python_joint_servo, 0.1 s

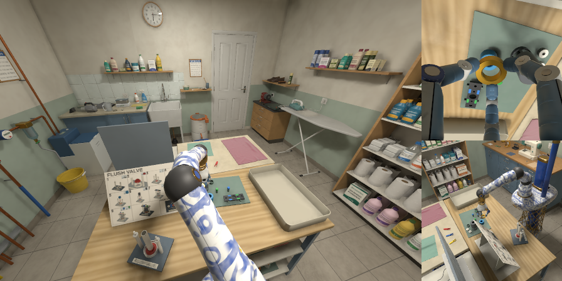R joints -35 48 -50 86 40 62 -1, 598 35 980, 6 -1 -100, 93 -37 6, 36, tips 0 -26 146, 22 13 146, -22 13 146. Torso joints 576. Base. Camera 28 128 1624, 83 -22 -51, -25 -97 0
arm.servo_j([-0.618, 0.838, -0.874, 1.498, 0.702, 1.074, -0.024])
arm.gripper.move(0.036)
arm.move_thumb(0.000, -0.026, 0.146)
arm.move_index(0.022, 0.013, 0.146)
arm.move_middle(-0.022, 0.013, 0.146)
torso.move(0.576)
base.move(0.000, 0.000, 0.000)

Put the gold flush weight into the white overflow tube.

arm.servo_j([-0.777, 0.773, -0.920, 1.597, 0.677, 1.064, 0.066])
arm.gripper.move(0.021)
arm.move_thumb(0.000, -0.011, 0.139)
arm.move_index(0.002, 0.001, 0.136)
arm.move_middle(-0.003, 0.003, 0.137)
torso.move(0.574)
